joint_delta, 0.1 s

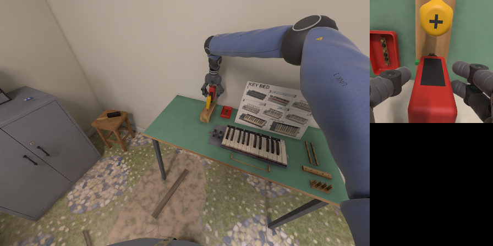R joints 104 3 -122 55 -68 20 67, 1028 -18 160, 16 -5 -99, 23 97 -1, 57, tips 0 -41 177, 15 39 178, -15 39 178. Torso joints 687. Base. Camera 133 5 704, 71 14 -69, 19 -98 -1

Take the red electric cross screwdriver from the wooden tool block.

R500501497505506496504501t500500500i500500500m500500500 B500500500
